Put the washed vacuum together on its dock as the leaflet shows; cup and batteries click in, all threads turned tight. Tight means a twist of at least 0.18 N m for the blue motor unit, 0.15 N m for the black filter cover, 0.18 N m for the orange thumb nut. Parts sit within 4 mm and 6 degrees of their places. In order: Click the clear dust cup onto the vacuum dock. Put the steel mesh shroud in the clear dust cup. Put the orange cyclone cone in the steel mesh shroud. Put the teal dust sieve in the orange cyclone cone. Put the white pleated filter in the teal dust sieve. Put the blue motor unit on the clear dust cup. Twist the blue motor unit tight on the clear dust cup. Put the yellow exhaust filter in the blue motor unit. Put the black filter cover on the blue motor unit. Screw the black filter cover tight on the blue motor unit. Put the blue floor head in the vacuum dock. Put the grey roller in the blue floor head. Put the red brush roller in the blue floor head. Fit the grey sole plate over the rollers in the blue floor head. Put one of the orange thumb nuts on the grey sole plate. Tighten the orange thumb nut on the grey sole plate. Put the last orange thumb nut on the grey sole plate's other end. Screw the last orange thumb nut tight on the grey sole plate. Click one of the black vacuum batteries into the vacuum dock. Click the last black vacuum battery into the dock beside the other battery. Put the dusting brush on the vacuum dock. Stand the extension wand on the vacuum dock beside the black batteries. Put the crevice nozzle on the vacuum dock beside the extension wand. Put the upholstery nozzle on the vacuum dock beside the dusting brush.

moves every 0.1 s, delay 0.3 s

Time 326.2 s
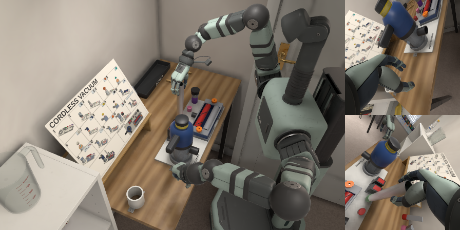C545 R508707495498600499438498422040t513513604i520566605m505566605r492534555e576626499 L509735399500600499551499414042t512488604i519434605m505434605r491466556e570659337

R502479502r500500499e506498499
R503486502e502499496
R502492502e501500498
hold
hold
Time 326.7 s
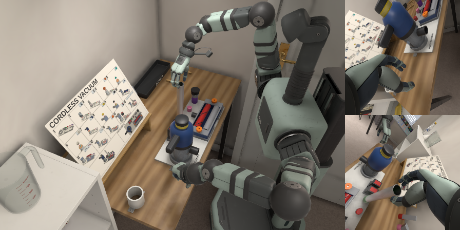C545 R508696495498600499438498422040t513513604i520566605m506566605r492534556e581624499 L509735399500600499551499414042t512488604i519434605m505434605r491466556e570659337

Rt500502500i500498500m500498500
Rt500505500i500495500m500495500
Rm500495500
Rt500504500i500495500m500494500
Rt500504500i500495500m500494500
Ri500495500m500494500
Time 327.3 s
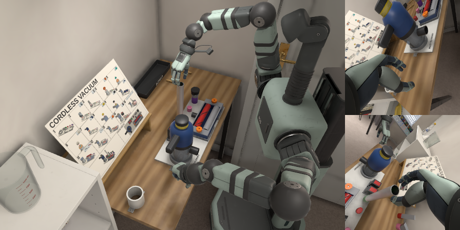C545 R508694495498600499438498422037t513514604i520564605m506564605r492534555e582624499 L509735399500600499551499414042t512488604i519434605m505434605r491466556e570659337

Rt500504500i500495500m500494500
Rt500504500i500495500m500494500
Rt500504500i500495500m500494500
Rt500504500i499495500m500494500
Rt500504500i499495500m500494500
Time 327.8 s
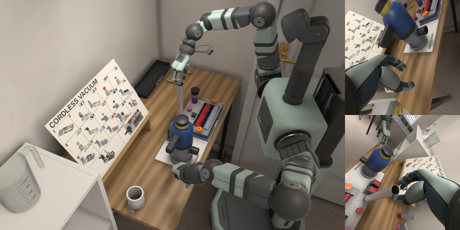C545 R508694495498600499438498422024t513519604i520557605m506556606r492534555e582624499 L509735399500600499551499414042t512488604i519434605m505434605r491466556e570659337

Rt500504500i500495500m500494500
Rt500504500i500495500m500494500
Rt500505500i500494500
Rt500505500i500494500
Rt500505500
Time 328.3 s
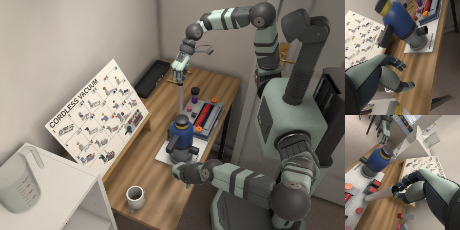C545 R508694495498600499438498422011t513525604i520549605m506547606r492534555e582624499 L509735399500600499551499414042t512488604i519434605m505434605r491466556e570659337

Rt500505500
Rt499505500
Rt499505500
Rt500506498i499497499m499497498
Rt501511496i498494498m499494497r500500498
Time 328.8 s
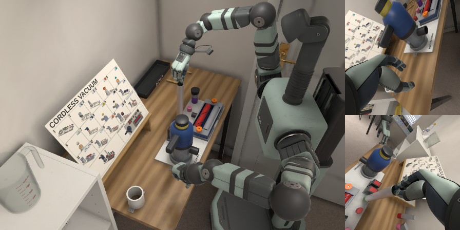C545 R508694495498600499438498422000t513531604i520542606m506542606r492534555e582624499 L509735399500600499551499414042t512488604i519434605m505434605r491466556e570659337

Rt500505498i499497499m500497498
Rt500503499i499498499m500498499r500500497
Rm500499499
hold
hold
hold
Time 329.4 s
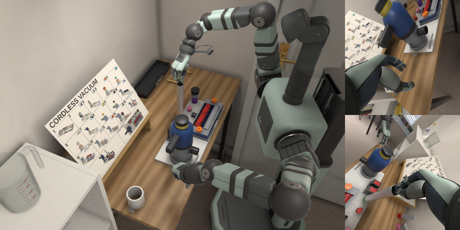C545 R508694495498600499438498422000t512535604i520541605m505541605r492534553e582624499 L509735399500600499551499414042t512488604i519434605m505434605r491466556e570659337

hold
hold
Ri501501500r500501499
Rt501504498
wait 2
R501506500500501500500e493502493
R501512500e489504488
R501515499e488504491
R501515500e490503496
R502517501t501508497i499499499m500497499
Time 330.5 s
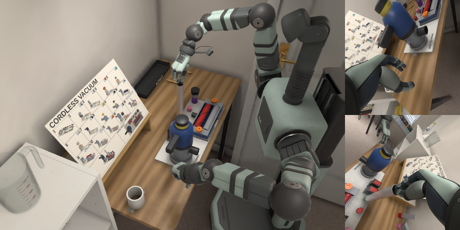C545 R508695495498600499437498422000t512534604i520539605m505541605r492535551e581624497 L509735399500600499551499414042t512488604i519434605m505434605r491466556e570659337

R501519502t502518493i498494497m499494497
R501514502t504527487i496489495m499490494r500500498
R501508501
Rr500500498
Rt503520490i497494497m500494496r500501498
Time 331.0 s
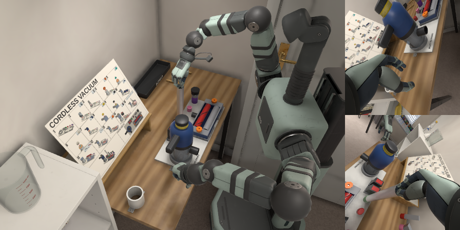C545 R508702495497600499437497422000t512535604i519538604m504538603r492535551e576626495 L509735399500600499551499414042t512488604i519434605m505434605r491466556e570659337

R502507502t503518491i497495497m500495497
Rt503519491i497494497m500494497
Rt505524487i497490495m500492495
Rt505524487
R501506502t503515492i499494497m500496498r499501498
R501498500500500499500t502515493
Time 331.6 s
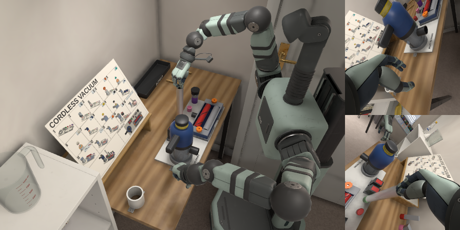C545 R508702494497600499437497422000t511537603i518538604m503538603r492536548e576626495 L509735399500600499551499414042t512488604i519434605m505434605r491466556e569659337

R501490499500500500500t504523487i497490495m499492495
R500484500t505523488i496487493m501489495
R501481500i497489495m501491495
R502488500t503520489i497489494r500500501
Rm499491494
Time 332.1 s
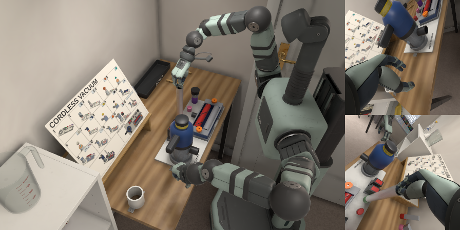C545 R508701494497600499437497422000t511540602i519539604m503538603r491537546e577626494 L509735399500600499551499414042t512488604i519434605m505434605r491466556e570659337

R501499501t503517491i496491496m499493495r500499501
Rt503520489i496490495m499491494
R500499501500501501500t502516491i496492496m499493495r500500499
R493495504499504500500t499507495i498498498m499499498r500500501
R484492509498507498500t498491500i501509501m500512501r501498505
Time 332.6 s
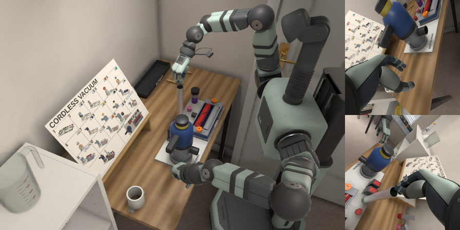C545 R508696494497600499437497422000t513541602i520539604m505538604r491537547e579625495 L509735399500600499551499414042t512488604i519434605m505434605r491466556e570659337

R474491514498510497500t498479502i502519502m500520503r501498506
R468492517497514497500t498477502m500520503
R467494518496517497500t498482502i501513501r500499505
R469497518496517497500t500492501i499505500m500505500
R471500518496517497500
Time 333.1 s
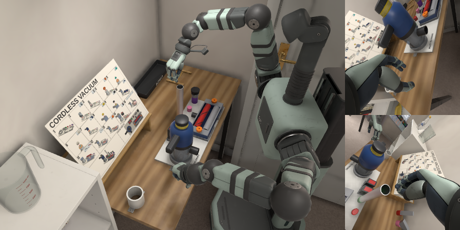C545 R503694497498600498431497427000t513540601i521544605m505542603r491535550e576626499 L509735399500600499551499414042t512488604i519434605m505434605r491466556e570659337

R472504518496518498500t501500501
R474507517495518498500i499500499
R476510517495517498500t501501500m501500500
R477512517495517499500t501501500
R478514516495518499500
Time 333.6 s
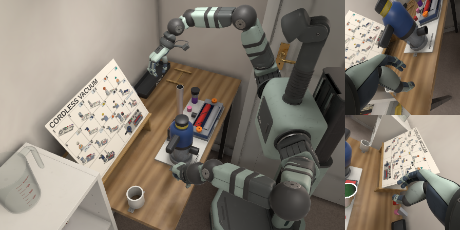C545 R485692506503599490412498452028t511518604i521559606m505559605r492533556e566631507 L509735399500600499551499414042t512488604i519434605m505434605r491466556e570659337

R479515515495518499500
R480516514495517499500
R481518513495517500500
R480519513495517500500
R480520512495517501500
